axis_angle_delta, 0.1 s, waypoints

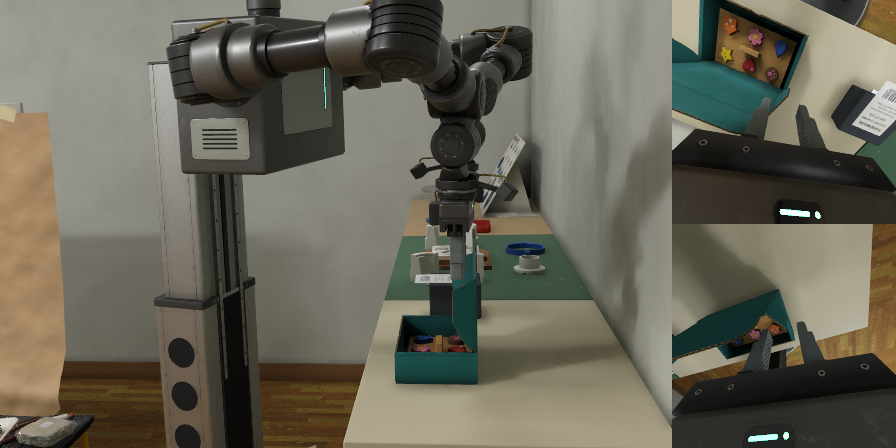R 451 -120 204, 0 0 -100, 17 -99 0, 36. L 385 113 202, -1 -17 -99, -40 90 -15, 36. Base. Camera 818 -1455 534, -40 90 -18, 92 39 -4

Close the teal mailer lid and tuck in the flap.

right position: 0.7 -0.9 -0.2; rotation: -0.01 0.01 -1.00 22.5
left position: 0.0 1.4 -0.2; rotation: -0.39 0.11 0.92 24.9
base: 0.0 0.0 0.0
